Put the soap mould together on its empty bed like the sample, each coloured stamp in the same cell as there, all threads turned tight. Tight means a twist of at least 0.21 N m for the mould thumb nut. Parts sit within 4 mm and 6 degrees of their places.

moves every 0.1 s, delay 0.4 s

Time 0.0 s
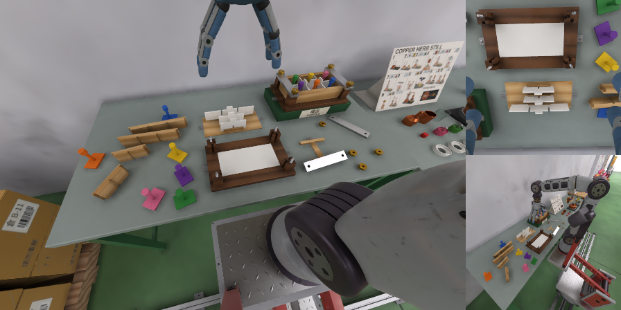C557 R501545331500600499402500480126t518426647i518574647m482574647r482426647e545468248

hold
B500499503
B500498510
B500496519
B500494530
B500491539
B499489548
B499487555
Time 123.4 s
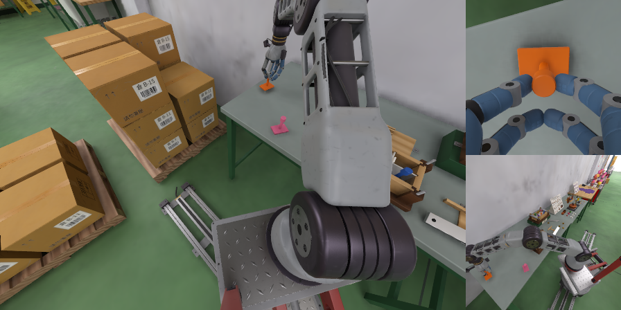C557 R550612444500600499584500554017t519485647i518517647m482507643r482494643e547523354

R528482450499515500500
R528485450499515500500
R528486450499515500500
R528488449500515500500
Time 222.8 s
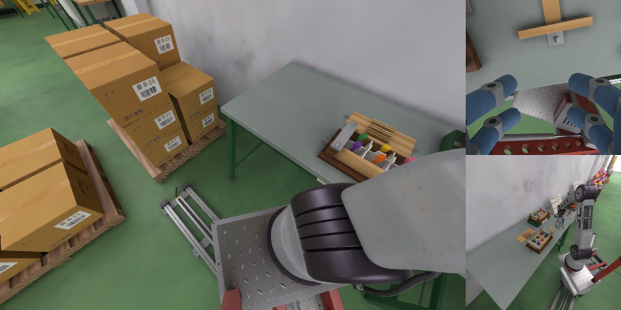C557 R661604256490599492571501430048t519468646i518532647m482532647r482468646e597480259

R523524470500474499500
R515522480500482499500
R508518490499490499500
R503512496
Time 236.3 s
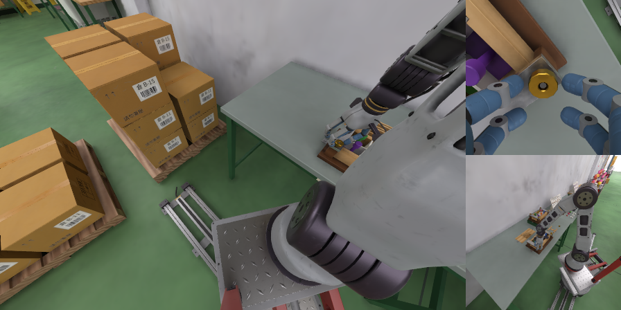C557 R592608338498599511401499486035t518474646i518525647m482525646r482475646e561470284

Rt500509500i500495500m500491500r500504500
R500500500500501500500t500504500i500495500m500496500r500504500
R500500500500502500500t500501500i500498499
R501500500500505500500t500507497i500488496m500492497r500510497
R502500500500513500500t500513495i500479492m500483493r500518493
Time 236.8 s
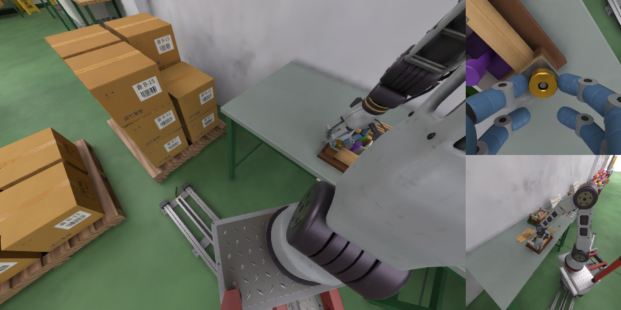C557 R592608338498599511401499487024t518480646i518520647m482520646r482480646e561470284

R503500500500523500500t500518493i500474489m500478490r500522490
R505500500500534500500t500517493m500485493
R506500499500542500500t500518493i500474489m500488495r500512495
R506500498500546500500m500489495
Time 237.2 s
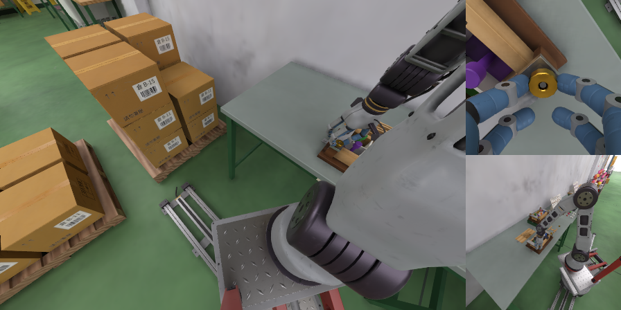C557 R592608338499599511400499497021t518482646i518519647m482511644r482489644e560470284

R505500497500547499500
R505500496500547499500r500512494
R504500495500548500500
R503500494500549500500
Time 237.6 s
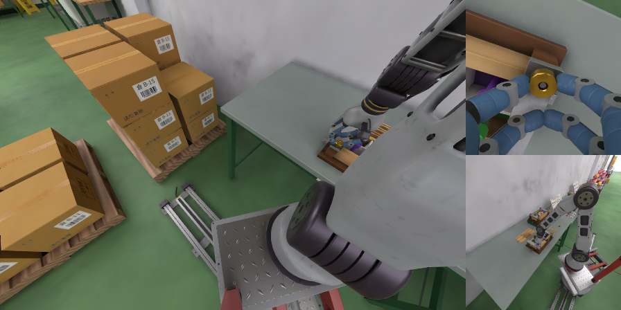C557 R594608337505599510411499545020t518482646i518518646m482505642r482494642e560470284

R502500494500551500500
R501500493500552500500
R499500493500554500500
R498500493500557500500
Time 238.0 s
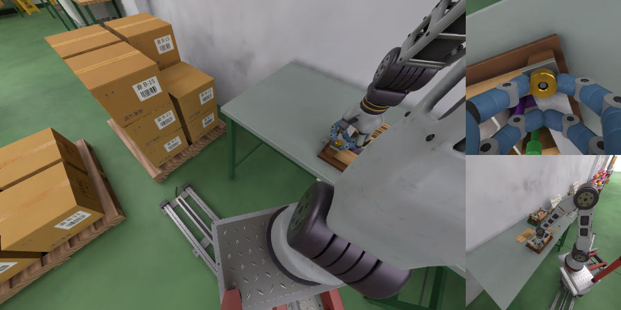C557 R596608335511599503471501596020t518482646i518518647m482505642r482494642e559470285

R496500494500559500500
R495500495500559500500
R494500496500558500500
R493500497500558500500
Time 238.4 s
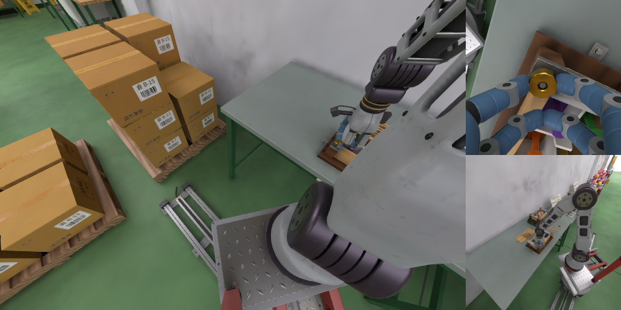C557 R596608332511599495539501592020t518482646i518518647m482505642r482494642e560470286

R493500499500559500500
R493500500500559500500
R493500502500558500500
R493500504500558500500i500476490r500511495
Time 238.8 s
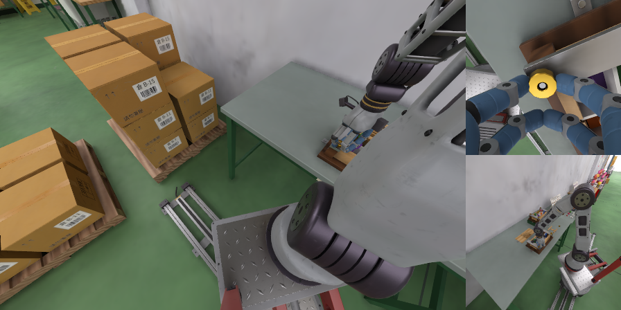C557 R593608329502599487598501518020t518482647i518518647m482505642r482494642e561471288

R494500505500559500500
R496500506500558500500
R497500507500558500500m500490496r500510495
R499500508500558500500
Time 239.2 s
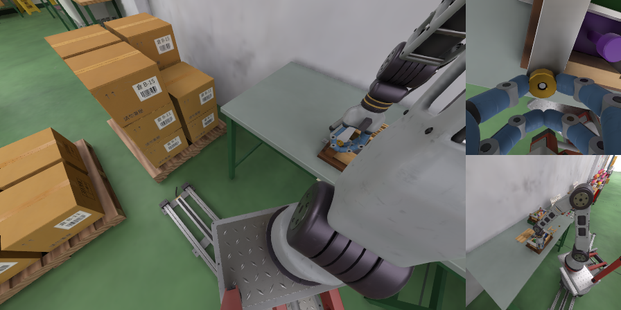C557 R590608330492599490577500436020t518482647i518518647m482505642r482494642e562471288

R501500508500558500500
R502500508500558500500t501516493i499477490m500491495
R502500505500543500500i499477490r500509495
R501500502500520500500t500515494i499478491m500492496r500508496
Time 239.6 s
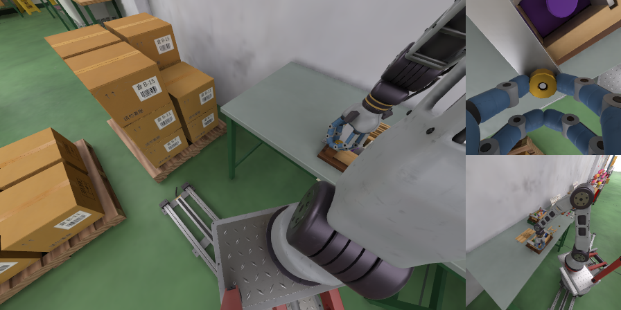C557 R588608333487599498510499401020t518482647i518518647m482506642r482494642e563471287

Ri499478491
hold
Ri499478491
Rt500507497i500489496m500496498r500504498
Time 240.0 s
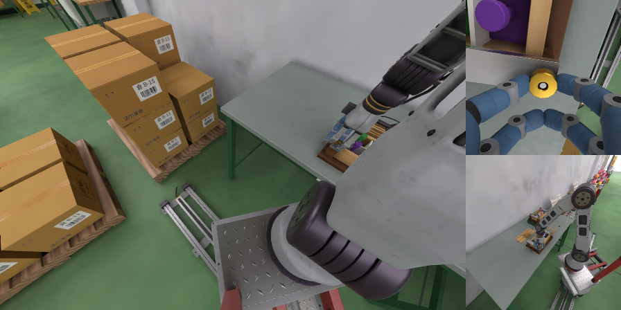C557 R589608336489599506443499418020t519482646i518518647m482506642r482494642e562470286

R500500500500499500500t501500500i500500501m500499500r500500501
R500500500500498500500t500499500i500501500m500501500r500499500
hold
R500501500500494500500t500499499i500500499m500501499r500499499
R499501499500487500500t500499500i500501500m500502500r500499500
R498500496500473500500t500495500i500505500m500506501r500494501
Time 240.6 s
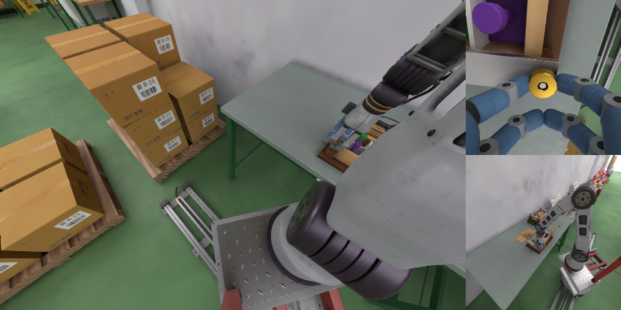C557 R589608336489599506442499418022t518481647i518519647m482506643r482493643e562470285

R498500494501456500500t500493500i500507499m500514502r500487502
R499500493500445500500i500506499m500514503r500486503
R501500492500442500500t500498500i500502500m500512503r500488503
R502500492500442500500t500501500m500507502
